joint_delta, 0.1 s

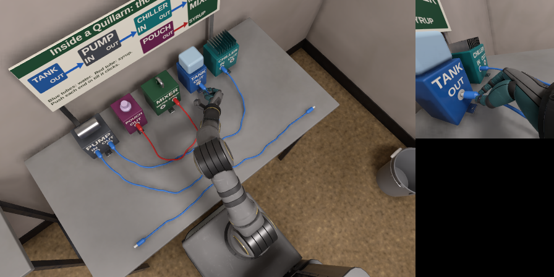R joints 0 47 -22 107 34 -33 68, 581 -243 52, 85 -4 -53, -5 -100 0, 0, tips 13 30 105, 14 46 106, 5 37 56. Torso joints 513. Base. Camera 110 151 1139, 27 -23 -94, -62 -79 2

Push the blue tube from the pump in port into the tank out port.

R554544553503403344636500t500509497i501492496m500500500 B500500500
